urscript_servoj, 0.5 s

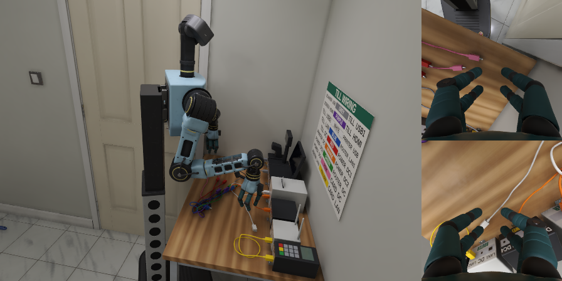R joints -19 -9 14 129 -4 -108 -50, 292 -287 90, 0 0 -100, 83 55 0, 30, tips 18 -23 131, 19 23 131, -19 23 131, -19 -23 131. L joints -31 30 -9 139 21 -100 -61, 243 233 99, 0 0 -100, 0 100 0, 31, tips 18 23 131, 19 -24 131, -19 -23 131, -19 23 131. Torso joints 870. Base. Camera -114 -1136 798, 22 88 -41, 97 -22 6
servoj([-0.3364, -0.1512, 0.2367, 2.2545, -0.0621, -1.8892, -0.8766]) # right
rq_move(186) # right
set_thumb([0.018, -0.023, 0.131]) # right
set_index([0.019, 0.023, 0.131]) # right
set_middle([-0.019, 0.023, 0.131]) # right
set_ring([-0.019, -0.023, 0.131]) # right
servoj([-0.5410, 0.5321, -0.1586, 2.4313, 0.3611, -1.7520, -1.0676]) # left
rq_move(185) # left
set_thumb([0.018, 0.023, 0.131]) # left
set_index([0.019, -0.024, 0.131]) # left
set_middle([-0.019, -0.023, 0.131]) # left
set_ring([-0.019, 0.023, 0.131]) # left
set_torso([0.870])
set_base([0.000, 0.000, 0.0000])

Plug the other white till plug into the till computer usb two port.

servoj([-0.2704, -0.2020, 0.3241, 2.2468, -0.1031, -1.9217, -0.6497]) # right
set_ring([-0.019, -0.024, 0.131]) # right
servoj([-0.5401, 0.5323, -0.1586, 2.4318, 0.3611, -1.7533, -1.0672]) # left
rq_move(186) # left
set_middle([-0.019, -0.023, 0.132]) # left
set_ring([-0.019, 0.024, 0.131]) # left
